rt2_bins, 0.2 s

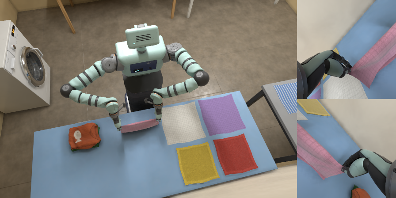R 443 -243 949, -2 0 -100, 100 0 -2, 0, tips 13 38 102, 16 48 104, 4 45 103. L 442 24 948, -2 0 -100, -100 0 2, 0, tips 12 -40 102, 18 -46 105, 2 -41 103. Base. Camera 832 -131 2147, -42 10 -90, 22 98 0

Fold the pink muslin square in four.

0 136 128 117 128 134 128 255 128 128 128 128 128 128 128 128 128 135 128 117 129 134 128 255 128 128 128 128 128 128 128 128 128 128 128 128
